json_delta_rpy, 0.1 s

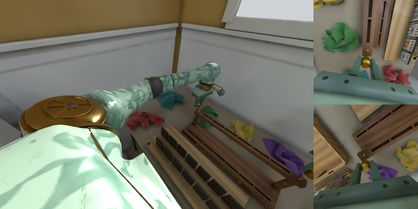R 614 -178 965, 0 0 -100, 32 95 0, 26. L 595 292 963, -1 0 -100, -99 16 1, 26. Base. Camera 108 66 1405, 45 58 -68, 79 -61 0

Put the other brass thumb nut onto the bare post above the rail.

{"right": {"position": {"x": -1.8, "y": 0.4, "z": 0.0}, "rotation": {"roll": 0.0, "pitch": 0.0, "yaw": 0.7}, "grip": 0.01}, "left": {"position": {"x": 0.0, "y": -2.3, "z": 0.0}, "rotation": {"roll": 0.0, "pitch": 0.0, "yaw": 1.7}, "grip": 0.00}}
